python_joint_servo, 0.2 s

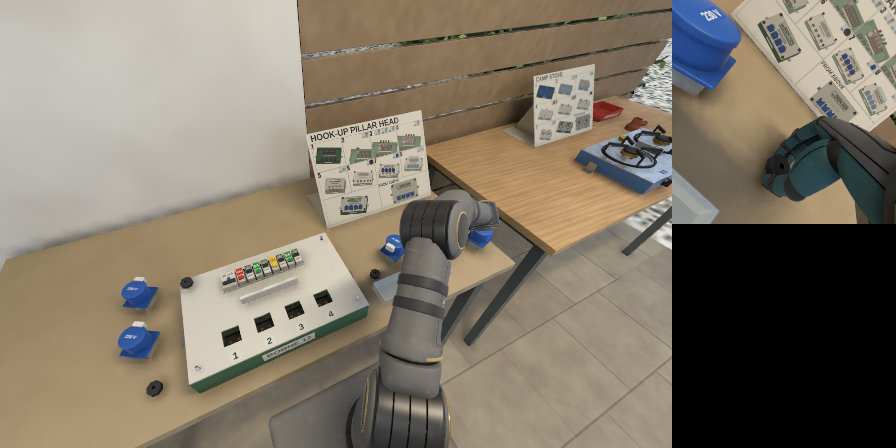R joints 36 51 -32 81 75 56 -103, 419 -392 14, 0 0 -100, 100 2 0, 21, tips 13 22 104, 17 55 105, 3 54 105. Torso joints 508. Base. Camera 14 123 663, 65 -30 -70, -43 -90 0
arm.servo_j([0.630, 0.897, -0.564, 1.414, 1.311, 0.979, -1.792])
arm.gripper.move(0.021)
arm.move_thumb(0.013, 0.022, 0.104)
arm.move_index(0.017, 0.055, 0.105)
arm.move_middle(0.003, 0.054, 0.105)
torso.move(0.508)
base.move(0.000, 0.000, 0.000)

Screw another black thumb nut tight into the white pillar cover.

arm.servo_j([0.629, 0.895, -0.563, 1.417, 1.312, 0.977, -1.794])
arm.gripper.move(0.006)
arm.move_thumb(0.013, 0.032, 0.102)
arm.move_index(0.017, 0.049, 0.103)
arm.move_middle(0.003, 0.050, 0.103)
